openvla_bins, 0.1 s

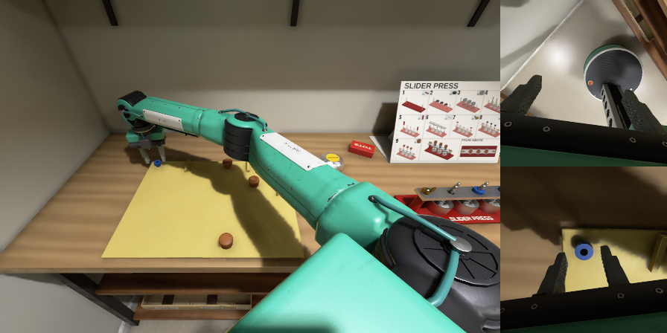R -349 -29 764, -1 74 67, 98 -13 16, 46. L -459 193 89, 0 75 66, 80 -40 46, 110. Base. Head -37 42. Camera 532, 0 -75 -67

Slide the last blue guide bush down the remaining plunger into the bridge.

128 129 129 128 128 128 106 128 128 128 128 128 128 255 128 128 128 128 128
